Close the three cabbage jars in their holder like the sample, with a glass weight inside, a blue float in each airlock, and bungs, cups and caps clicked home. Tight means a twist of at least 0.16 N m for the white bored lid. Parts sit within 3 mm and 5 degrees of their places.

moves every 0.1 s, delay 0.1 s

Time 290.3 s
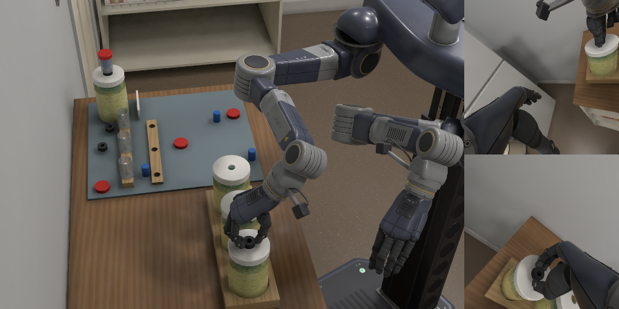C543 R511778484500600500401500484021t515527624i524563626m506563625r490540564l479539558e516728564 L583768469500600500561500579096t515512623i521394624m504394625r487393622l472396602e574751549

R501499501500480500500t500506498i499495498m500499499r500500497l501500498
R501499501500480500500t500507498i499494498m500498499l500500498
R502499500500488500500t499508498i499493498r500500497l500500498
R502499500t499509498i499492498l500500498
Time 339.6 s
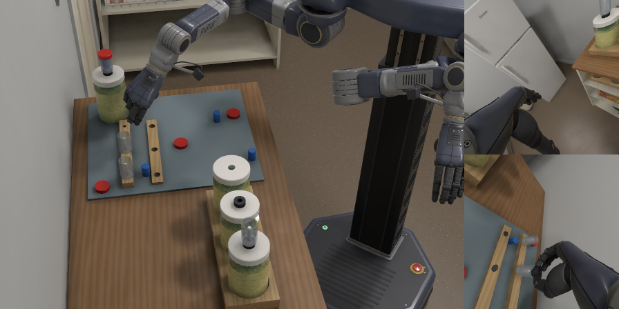C543 R441787601460590516469503405018t515531624i524564626m506563625r490543556l478542551e506743686 L620768519500600500522500598096t515512623i521394624m504394625r487393622l472396602e578752587

R539481468500486500500e493491491
R539483467500486499500e491492489
R539484467500486499500e490493488
R539485467500486500500e490494486
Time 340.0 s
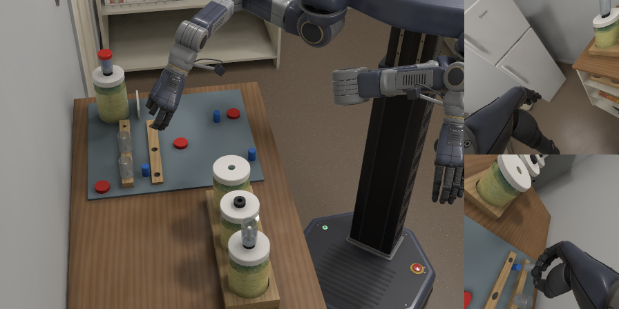C543 R457779586457590507491503400018t515531624i524564626m506563625r490543556l478542551e503739683 L620768519500600500522500598096t515512623i521394624m504394625r487393622l472396602e578752587

R540486467500486500500e489492484
R540486467500486500500e488492481
R540488467500486500500e487495477
R541490466500486499500e487494475
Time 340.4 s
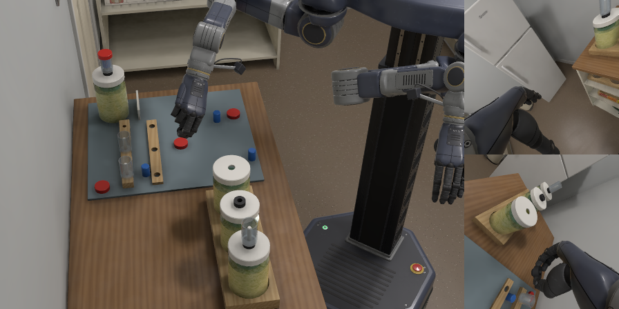C543 R474774571456590498512504401018t515531624i524564626m506563625r490543556l478542551e498735675 L620768519500600500522500598096t515512623i521394624m504394625r487393622l472396602e578752587

R540490466499486499500t505518494e487496470
R540492466499485500500e488496469
R539496467500485500500
R536500471500487500500
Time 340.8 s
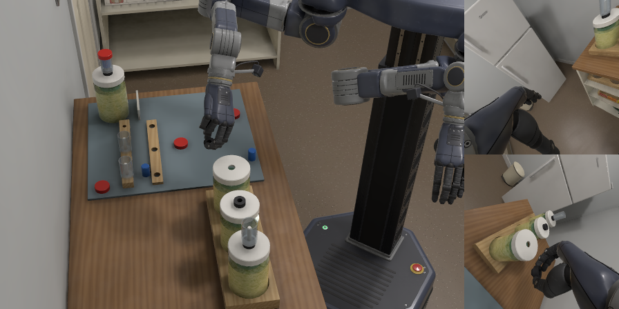C543 R492770555458590488534503406018t516531624i524565626m506563625r490543556l478542551e492732663 L620768519500600500522500598096t515512623i521394624m504394625r487393622l472396602e578752587

R530503475500490500500
R520507484500493500500
R511508492e498503491
R505506498499499500500e500500497
